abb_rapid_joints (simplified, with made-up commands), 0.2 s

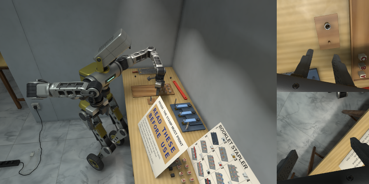R joints 3 124 20 111 130 -96 29, 318 -341 328, 0 0 -100, 0 100 0, 110. L joints 108 71 -108 122 94 -86 68, 365 290 123, 1 0 -100, -30 95 0, 40. Torso joints 367. Base. Camera 792 -755 1009, -40 67 -63, 85 53 4
T_ROB_R: MoveAbsJ [2.5,124.0,20.4,111.1,130.1,-96.1,28.8], v10, fine, tool0;
T_ROB_R: g_MoveTo 110.0;
T_ROB_L: MoveAbsJ [108.2,70.9,-108.4,121.9,93.8,-85.6,67.5], v10, fine, tool0;
T_ROB_L: g_MoveTo 40.3;
Set_torso [367.1];
Set_base [0.0,0.0,0.0];

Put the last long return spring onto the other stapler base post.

T_ROB_L: MoveAbsJ [107.2,73.9,-108.2,130.1,92.4,-85.9,67.4], v300, fine, tool0;
